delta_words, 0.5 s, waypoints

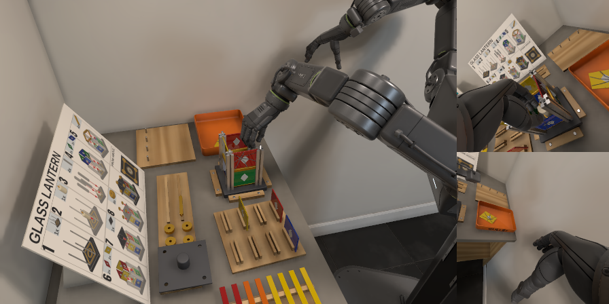R 283 444 961, 0 100 0, -85 0 53, 81, tips 13 -10 103, 18 89 104, 3 90 105, -11 90 102, -24 88 86. L 65 563 733, 0 100 0, 93 0 36, 16, tips 13 -25 105, 17 -54 106, 4 -54 105, -10 -54 102, -23 -56 92. Base. Camera 695, -1 64 77, 100 1 0

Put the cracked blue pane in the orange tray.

R right 0 L down 53 tipaway 0 open 1t500500500i500500500m500500500r500500500l500500500 B500500500
